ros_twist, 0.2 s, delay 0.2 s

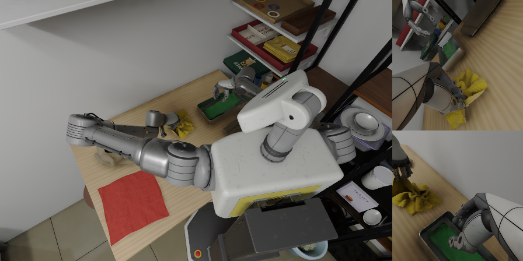R 641 -38 188, -8 9 -99, 73 69 0, 29, tips 15 28 134, 25 74 136, 7 73 135, -11 74 131. L 546 259 91, 22 11 -97, -46 89 0, 0, tips 17 -40 136, 25 -53 135, 6 -53 136, -12 -51 132. Base. Camera -163 246 1087, 55 -10 -83, -16 -99 2

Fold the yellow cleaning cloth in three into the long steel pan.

right_twist: {linear: {x: 0.009, y: -0.013, z: -0.001}, angular: {x: 0.28, y: 0.22, z: -0.18}}
right_gripper: {position: 0.029}
right_thumb: {thumb_x: 0.000, thumb_y: 0.000, thumb_z: 0.000}
right_index: {index_x: 0.000, index_y: 0.000, index_z: 0.000}
right_middle: {middle_x: 0.000, middle_y: 0.000, middle_z: 0.000}
right_ring: {ring_x: 0.000, ring_y: 0.000, ring_z: 0.000}
left_twist: {linear: {x: 0.040, y: -0.025, z: 0.132}, angular: {x: -0.06, y: 0.10, z: 0.00}}
left_gripper: {position: 0.000}
left_thumb: {thumb_x: 0.000, thumb_y: 0.000, thumb_z: 0.000}
left_index: {index_x: 0.000, index_y: 0.000, index_z: 0.000}
left_middle: {middle_x: 0.000, middle_y: 0.000, middle_z: 0.000}
left_ring: {ring_x: 0.000, ring_y: 0.000, ring_z: 0.000}
cmd_vel: {linear: {x: 0.000, y: 0.000}, angular: {z: 0.00}}
